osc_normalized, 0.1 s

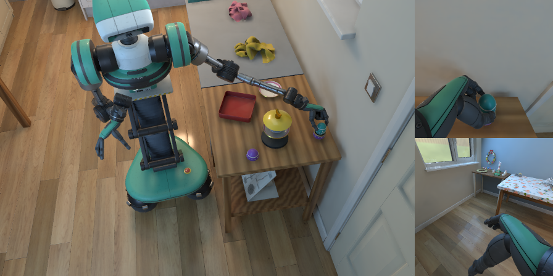R 384 -160 242, 54 10 -84, 18 -98 0, 96, tips 15 -12 123, 21 106 124, 4 106 125, -13 107 122, -28 104 102. L 367 811 78, 64 14 -76, 17 -98 -4, 26, tips 20 -18 125, 14 -74 126, 6 -45 63, -10 -43 56, -22 -41 51. Base. Camera 1334 95 1448, -60 9 -79, 22 97 -6

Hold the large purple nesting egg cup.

[0.000, 0.000, 0.000, 0.000, 0.000, 0.000, -1.00, 0.000, 0.000, 0.000, 0.000, 0.000, 0.000, 0.000, 0.000, 0.000, 0.000, 0.000, 0.000, 0.000, 0.000, 0.000, 0.004, 0.000, -0.040, 0.006, 0.005, -0.050, 0.76, -0.004, 0.007, 0.000, 0.000, 0.000, 0.000, 0.000, 0.006, 0.006, 0.000, 0.001, 0.008, 0.000, 0.000, 0.000, 0.000, 0.000, 0.000]
